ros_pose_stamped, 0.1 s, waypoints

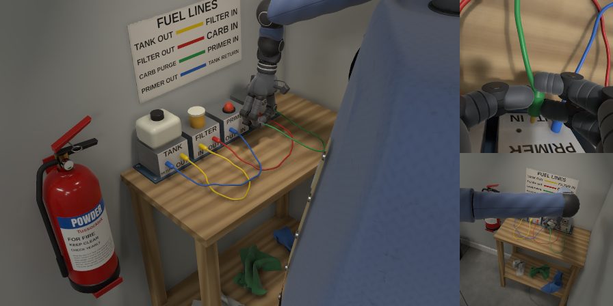R 533 -848 75, 8 22 -97, 28 93 23, 2, tips 0 -14 157, 15 6 161, -15 14 161. Base. Camera 64 424 919, 34 -75 -57, -92 -39 -4
pose: {position: {x: 0.5327, y: -0.8483, z: 0.0748}, orientation: {x: 0.147, y: 0.982, z: 0.114, w: 0.024}}
gripper: {position: 0.0016}
thumb: {thumb_x: 0.0000, thumb_y: -0.0141, thumb_z: 0.1572}
index: {index_x: 0.0152, index_y: 0.0056, index_z: 0.1612}
middle: {middle_x: -0.0152, middle_y: 0.0144, middle_z: 0.1606}
base: {forward: 0.0000, left: 0.0000, turn_left: 0.000}

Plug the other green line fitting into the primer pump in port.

pose: {position: {x: 0.5524, y: -0.8621, z: 0.0448}, orientation: {x: 0.150, y: 0.982, z: 0.110, w: 0.027}}
gripper: {position: 0.0000}
thumb: {thumb_x: 0.0000, thumb_y: 0.0016, thumb_z: 0.1474}
index: {index_x: 0.0152, index_y: -0.0097, index_z: 0.1505}
middle: {middle_x: -0.0152, middle_y: -0.0023, middle_z: 0.1517}
base: {forward: -0.0001, left: 0.0000, turn_left: 0.000}
